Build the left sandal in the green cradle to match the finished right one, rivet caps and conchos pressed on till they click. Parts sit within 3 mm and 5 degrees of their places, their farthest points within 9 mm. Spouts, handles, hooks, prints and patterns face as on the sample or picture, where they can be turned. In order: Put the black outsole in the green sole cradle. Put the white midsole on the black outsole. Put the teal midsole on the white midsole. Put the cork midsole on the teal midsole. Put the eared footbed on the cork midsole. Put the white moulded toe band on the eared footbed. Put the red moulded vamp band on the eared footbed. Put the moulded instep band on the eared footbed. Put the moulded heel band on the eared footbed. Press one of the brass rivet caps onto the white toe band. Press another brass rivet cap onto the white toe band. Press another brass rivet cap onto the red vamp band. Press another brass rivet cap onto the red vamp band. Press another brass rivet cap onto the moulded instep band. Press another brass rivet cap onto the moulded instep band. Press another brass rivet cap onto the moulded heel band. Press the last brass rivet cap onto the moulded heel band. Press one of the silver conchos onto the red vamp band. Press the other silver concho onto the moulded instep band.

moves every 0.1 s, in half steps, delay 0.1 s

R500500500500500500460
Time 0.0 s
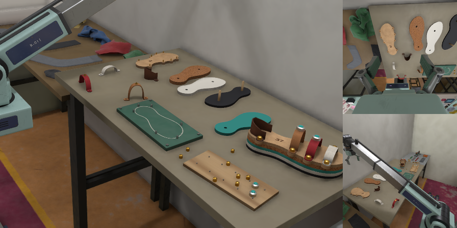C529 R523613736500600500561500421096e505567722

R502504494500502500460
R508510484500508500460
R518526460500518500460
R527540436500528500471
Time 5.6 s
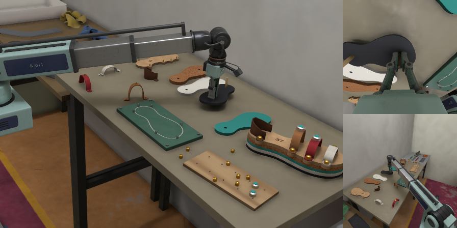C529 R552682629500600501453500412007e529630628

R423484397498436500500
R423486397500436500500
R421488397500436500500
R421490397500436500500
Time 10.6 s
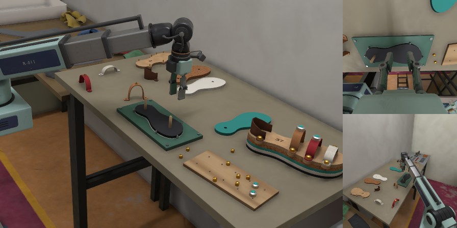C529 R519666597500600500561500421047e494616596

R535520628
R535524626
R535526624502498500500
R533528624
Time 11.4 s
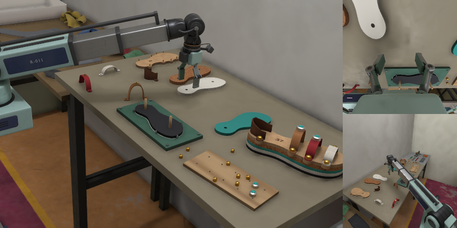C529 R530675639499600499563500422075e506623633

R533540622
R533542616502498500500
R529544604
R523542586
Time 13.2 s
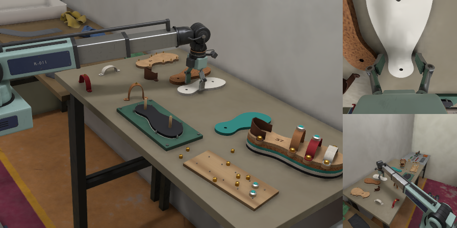C529 R539693670500600500564500423075e515638662

hold
hold
R500500500500498500460
R500500500500498500460
R500500500500500500460
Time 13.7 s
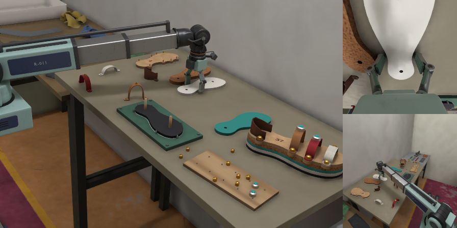C529 R539694670500600500564500423075e515640662

R500500500500500500460
R500500500500500500490
R500500500500500500490
R500500500500500500490
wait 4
R498490496500504500500
R494480488500508500500
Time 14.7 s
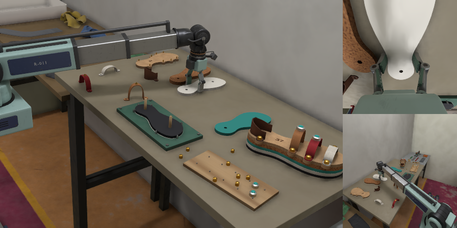C529 R539694670500600500564500423062e515640662

R480468466500522500500
R465462442500538500500
R451458417500554500500
R443456401500564500500
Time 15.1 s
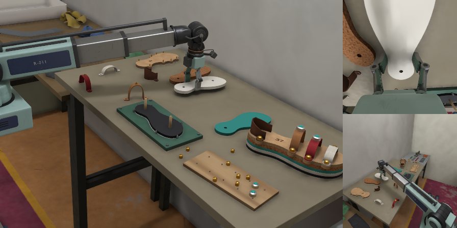C529 R535689663500600500552500415062e512636658

R437456393500568500500
R435460391500570500500
R435462391500570500500
R435464391500572502500
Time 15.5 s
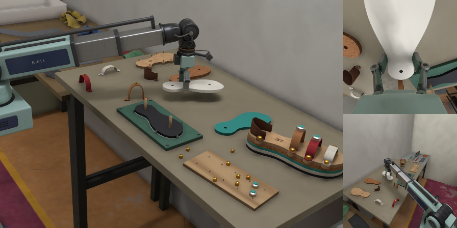C529 R525681645501600500514500401062e502630642

R437464391500572502500
R437466391500572500500
R435468389498572500500
R435470389498572500500
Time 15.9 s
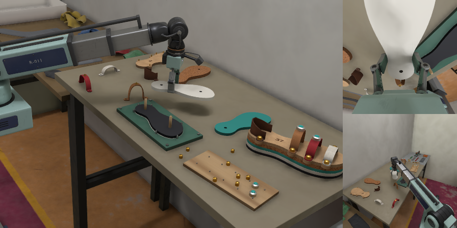C529 R515676629500600501477501403062e491625626

R435476389498572502500
R437482395500570500500
R445494407500562500500
R453506423500550500500
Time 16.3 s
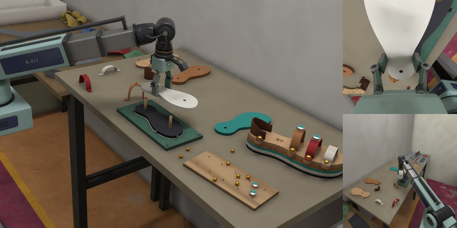C529 R503671608500600500435500424062e480621610

R469518448498534502500
R484522472498518502500
R494518488498508500500
hold
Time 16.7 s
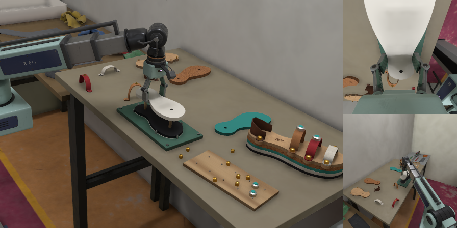C529 R497674599499600500421500439062e474623601

R500502500
hold
hold
hold
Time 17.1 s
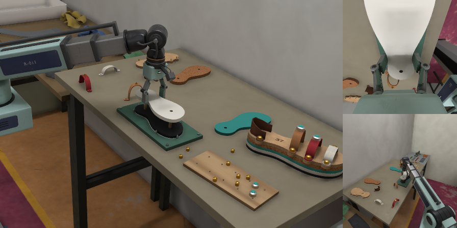C529 R497675599500600500421500439062e473624601

R500504500
R500512500502500500500
R500518500
R500520500
R500526500
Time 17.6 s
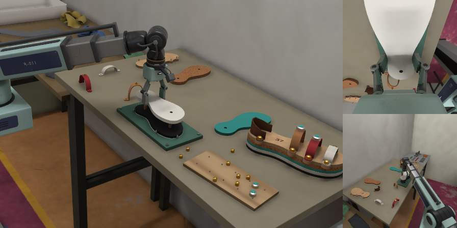C529 R497676599500600500421500439062e473626600

R500532500
R500542500
R500546500
R500544500
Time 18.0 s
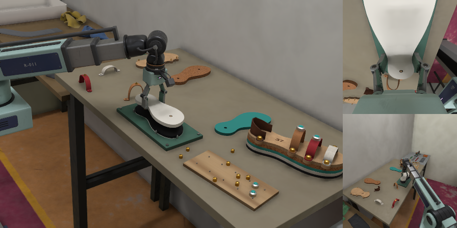C529 R497681599499600501421500439062e473629600

R500540500
R500534500
R500526500
R500518500
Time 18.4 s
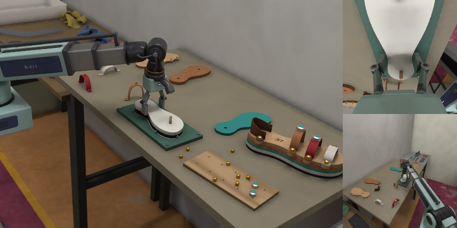C529 R497686599499600502421500439062e473634600

hold
R500512500
hold
hold
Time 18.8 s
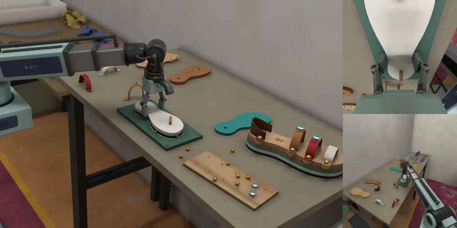C529 R497688599500600500421500439062e473635601

R500504500
R500500500502500500511
hold
hold
hold
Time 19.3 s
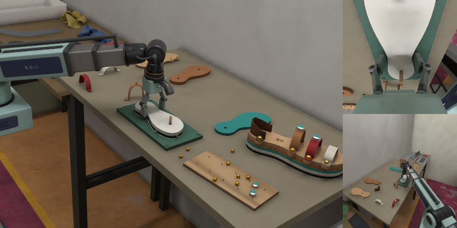C529 R497688599500600500421500439073e473636600

R500498500
R500486500
R504474498500498500500
R530466498500482500500
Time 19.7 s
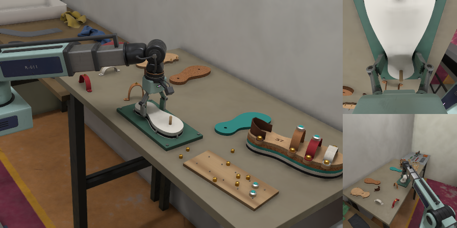C529 R497687599500600501421501439073e472635600

R562468495498464500500
R598476495498444500500
R622486495500430500500
R634494494500422500500
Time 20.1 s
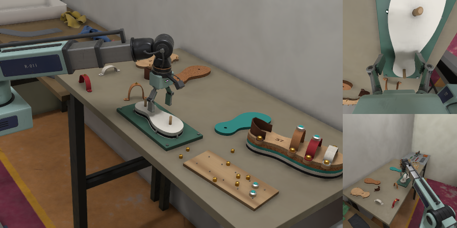C529 R506682598500600500432500426073e481630600

R640500492500420500500
R640502492500418500500
R640504492500418500500
R640506494500418500500
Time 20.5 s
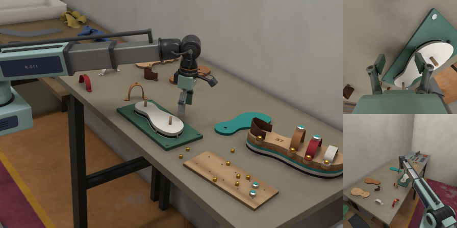C529 R529681597499600500473500404073e504629599

R640508494500420498500
R638510494500420498500
R632512492500422498500
R616518493500430498500
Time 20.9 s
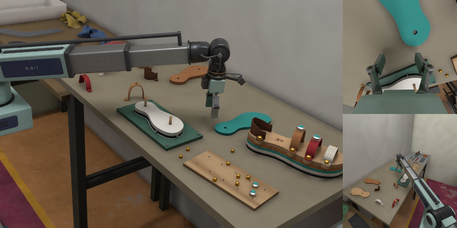C529 R553682596499600500520500402073e528629597

R596522495500442498500
R566526497500462500500
R540524498500478500500
R518518500500490500500
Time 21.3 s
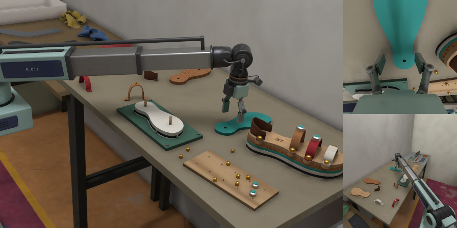C529 R571686595500600500554500416073e546632597

hold
R500502500
hold
hold
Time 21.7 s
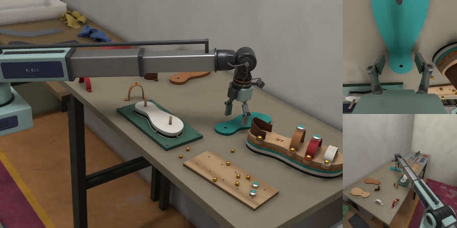C529 R573688595500600500558500418073e548634596

R498508498
R498516498
R498526498
R500528500500500498500
R500524500
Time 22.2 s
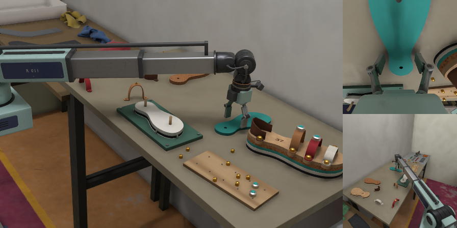C529 R573691595500600500558500418073e548636596

R500518500
hold
hold
hold
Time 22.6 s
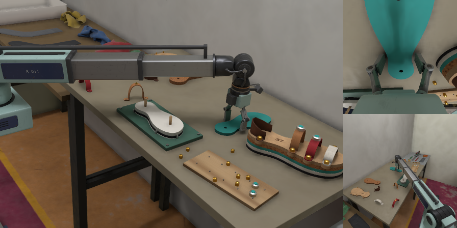C529 R573694595501600500558500418073e547639596

R500500500500500500460
R500500500500500500460
R500500500500500500460
R500500500500500500460
R500502500500500500490
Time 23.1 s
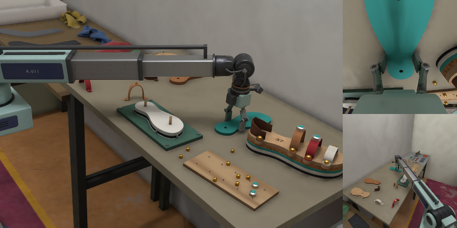C529 R573694595501600500558500418062e547639596

R500500500500500500490
R500500500500500500490
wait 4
R494490500500504500500
R484478502500510500500
R456464503500526500500
R426456505500542500500
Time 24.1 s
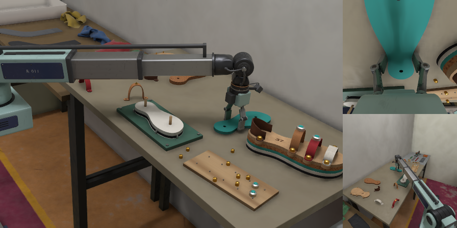C529 R571692595500600500555500416062e546638596

R398452505500560500500
R380452507500570500500
R370454508500574500500
R368454508500576500500
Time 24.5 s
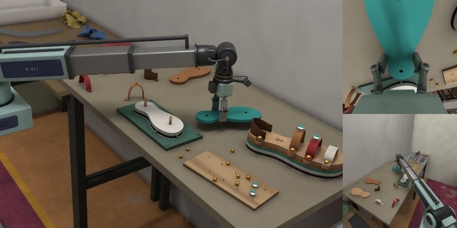C529 R557685596501600500528500404062e532632597

R366458508500576502500
R368458508500578500500
R366462508500578500500
R366464508500580500500
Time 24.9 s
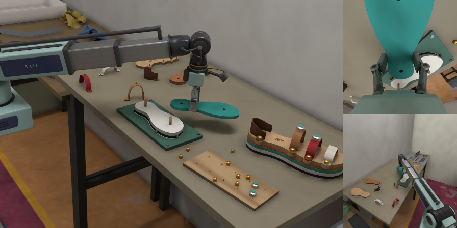C529 R531677597501600499478500403062e509626599

R366470508500578500500
R370476508500576500500
R384490505500568500500
R402502505500558502500
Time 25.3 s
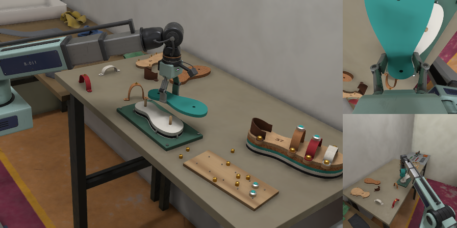C529 R508671598501600499437500423062e486621600

R436516503500540502500
R464522502500522502500
R486518500
R496510500
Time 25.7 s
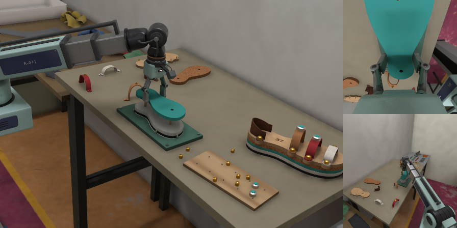C529 R498674599500600499421499439062e474623601

hold
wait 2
R500506500500500498500
R500512500
R500518500502502498500
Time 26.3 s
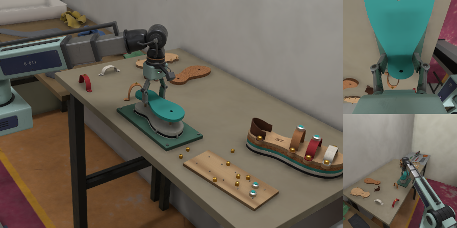C529 R497675599500600499421499439062e473625601

R500520500
R500526500
R500534500
R500540500
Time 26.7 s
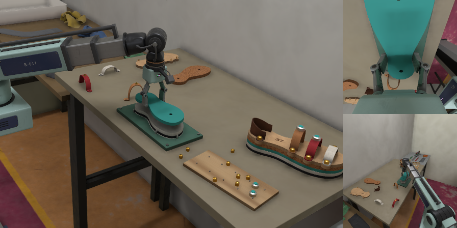C529 R497678599501600500420501440062e473627601

R500542500
R500534500
R500528500
R500520500
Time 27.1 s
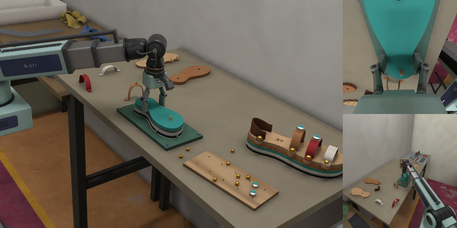C529 R497683599500600501420501440062e473632600

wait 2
R500504500
R500502500498500498511
R500500500
hold
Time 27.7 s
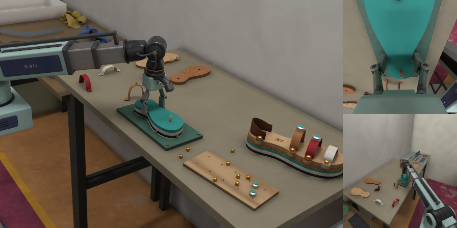C529 R497685599500600500420500440062e473633600

hold
R500498500
R500488500
R502476504500498500500
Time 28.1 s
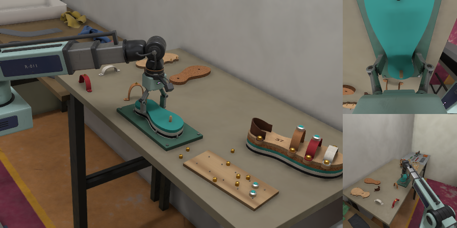C529 R497685599501600499420500440073e472633601

R508468524500486500500
R517470552500472502500
R527480584500456502500
R533488606500444500500
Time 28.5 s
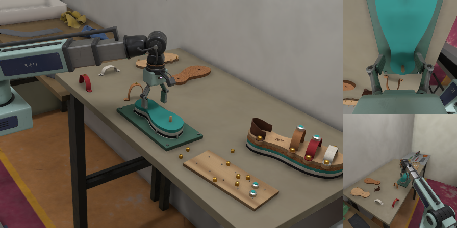C529 R498680602501600499424500435073e473629604

R537496620500438500500
R539500624500434500500
R541502626502434500500
R541504624502434500500
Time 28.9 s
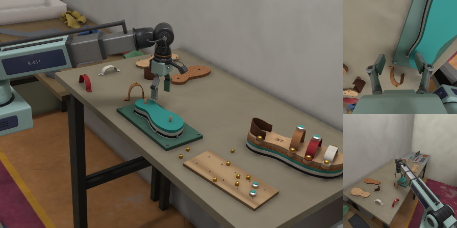C529 R504679621501600499451500413073e480628620

R539504624502436500500
R539506624500436500500
R539506626500436500500
R539506626500434500500
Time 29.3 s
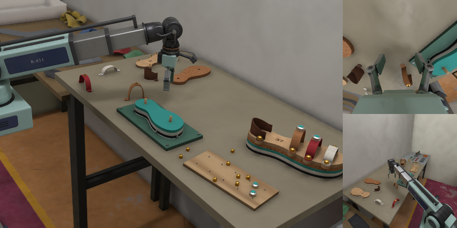C529 R511680643501600500488500401073e487628638

R539506624502434500500
R539508624502434500500
R541510624500436500500
R541512624500436500500
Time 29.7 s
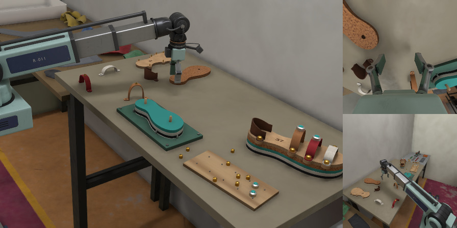C529 R518681664500600500527500404073e494629656

R539514622500436500500
R537518618500438500500
R533520604500446500500
R527522586500456500500
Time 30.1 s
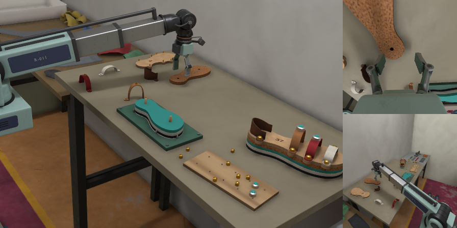C529 R525683685500600500561500421073e502630675

R519524556502470500500
R510522534502482500500
R504516514
hold
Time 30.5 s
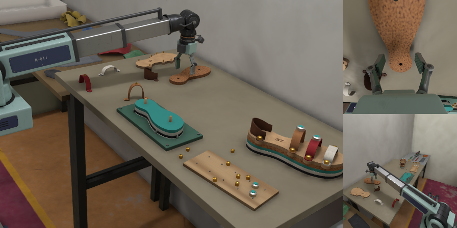C529 R529687697500600500576500435073e506634686

hold
R500500500500500500500
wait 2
R500508500
R500516500
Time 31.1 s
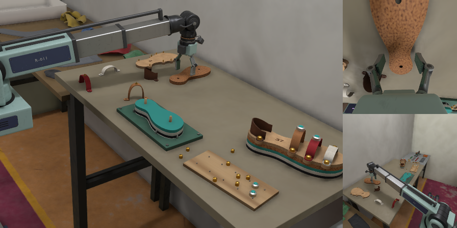C529 R529688697500600500577500436073e507634686

R500524500500498500500
R500528500
R500526500
R500520500
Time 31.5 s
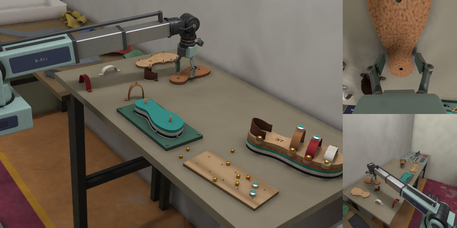C529 R529691697500600500578500437073e507637686

hold
R500504500
hold
R500500500500500500460
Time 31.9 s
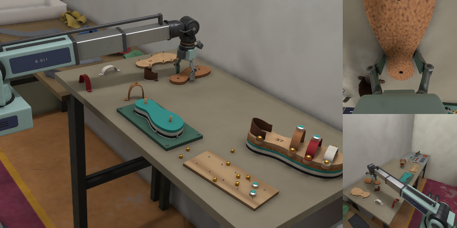C529 R529694697500600500578500437073e507640686

R500500500500500500460
R500500500500500500460
R500500500500500500490
R500500500500500500490
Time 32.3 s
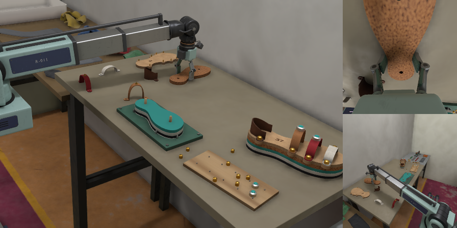C529 R529694697500600500578500437062e507640686

R500500500500500500490
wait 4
R498490496500504500500
R496480486500508500500
R488470462500520500500
R479466434500534502500
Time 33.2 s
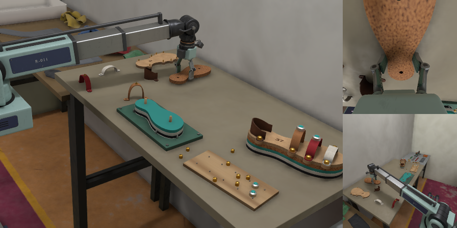C529 R529692696500600500576500435062e506638686

R471466408500548502500
R465466392500556500500
R463466384498560500500
R461466380498562500500
